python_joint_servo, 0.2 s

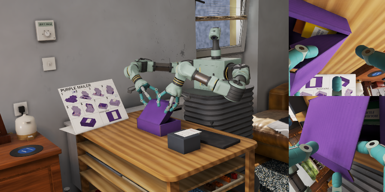R joints 100 39 -98 89 -63 72 -28, 522 -69 912, -11 71 -69, -73 -53 -43, 66, tips 0 -41 146, 36 21 146, -35 21 146. L joints 80 36 -61 102 -134 106 84, 567 119 898, 30 -34 -89, 58 81 -11, 67, tips 0 41 146, 35 -22 146, -36 -21 147. Torso joints 206. Base. Camera 1606 1417 1312, -56 -81 -20, -81 58 -6
right.servo_j([1.745, 0.689, -1.719, 1.551, -1.099, 1.249, -0.491])
right.gripper.move(0.066)
right.move_thumb(0.000, -0.041, 0.146)
right.move_index(0.036, 0.021, 0.146)
right.move_middle(-0.035, 0.021, 0.146)
left.servo_j([1.402, 0.634, -1.064, 1.779, -2.335, 1.857, 1.458])
left.gripper.move(0.067)
left.move_thumb(0.000, 0.041, 0.146)
left.move_index(0.035, -0.022, 0.146)
left.move_middle(-0.036, -0.021, 0.147)
torso.move(0.206)
base.move(0.000, 0.000, 0.000)

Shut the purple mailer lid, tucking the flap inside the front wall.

right.servo_j([1.737, 0.690, -1.712, 1.554, -1.093, 1.249, -0.511])
right.gripper.move(0.051)
right.move_index(0.027, 0.012, 0.145)
right.move_middle(-0.036, 0.021, 0.146)
left.servo_j([1.397, 0.633, -1.059, 1.783, -2.335, 1.853, 1.470])
left.gripper.move(0.069)
left.move_thumb(0.000, 0.042, 0.146)
left.move_index(0.030, -0.033, 0.146)
